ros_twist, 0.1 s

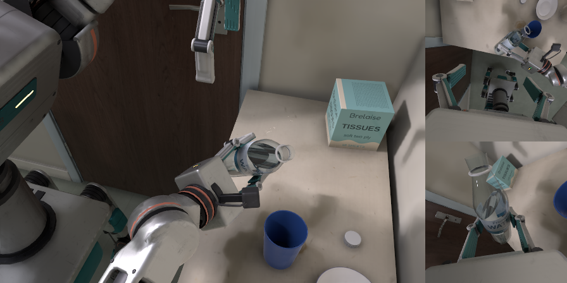R 637 130 131, 31 90 -30, 60 -43 -67, 60. L 560 159 327, 0 0 -100, 0 -100 0, 144. Camera 690 -308 629, -21 66 -72, 96 28 -1

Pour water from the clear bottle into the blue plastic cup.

right_twist: {linear: {x: -0.016, y: -0.053, z: -0.013}, angular: {x: 0.33, y: 0.48, z: -0.09}}
right_gripper: {position: 0.056}
left_twist: {linear: {x: 0.000, y: 0.000, z: 0.000}, angular: {x: 0.00, y: 0.00, z: 0.00}}
left_gripper: {position: 0.144}
